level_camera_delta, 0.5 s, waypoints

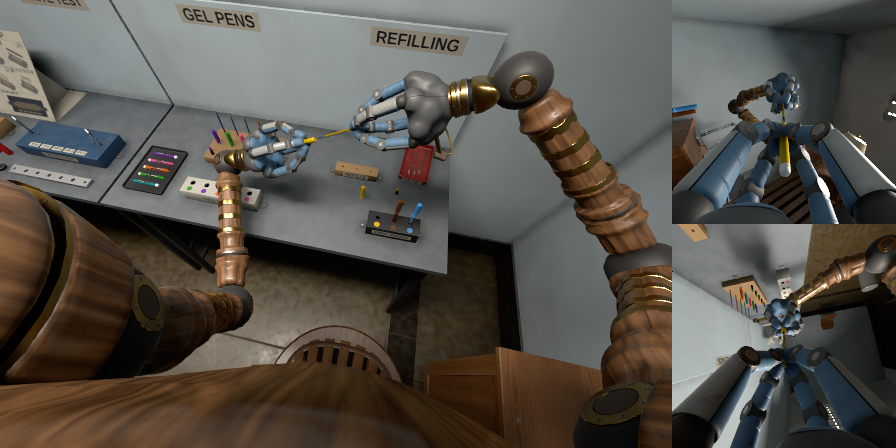R 50 402 458, -85 48 19, -51 -73 -46, 0, tips 0 -10 179, 10 0 179, 0 10 179, -10 0 179. L -85 480 490, 84 -50 -21, -20 -65 74, 7, tips 0 13 179, 13 0 179, 0 -14 179, -13 0 179. Camera 772, 0 87 48, 100 0 0

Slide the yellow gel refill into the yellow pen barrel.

R487509505500500500499t500507496i489500493m500489493r511500493 L500500500500500500493t499495497i491501495m500505498r511501494
